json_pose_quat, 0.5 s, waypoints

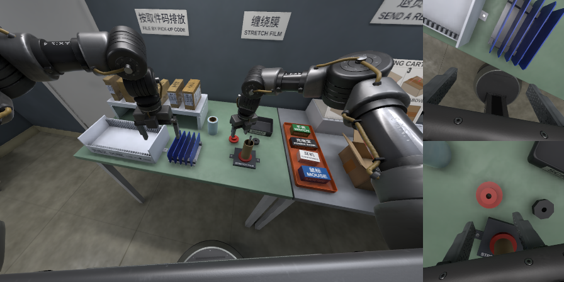R 624 -167 100, 13 3 -99, 28 -96 1, 60. L 513 167 212, 0 0 -100, 0 -100 0, 110. Base. Camera 129 -5 597, 67 -3 -74, -5 -100 0
{"right": {"position": [0.624, -0.167, 0.100], "rotation": [0.006, -0.988, -0.139, -0.069], "gripper": 0.060}, "left": {"position": [0.513, 0.167, 0.212], "rotation": [0.000, -1.000, 0.000, 0.000], "gripper": 0.110}, "base": [0.000, 0.000, 0.000]}

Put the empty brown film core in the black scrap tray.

{"right": {"position": [0.550, -0.192, 0.136], "rotation": [-0.007, -0.985, 0.035, -0.170]}, "left": {"position": [0.513, 0.168, 0.212]}}
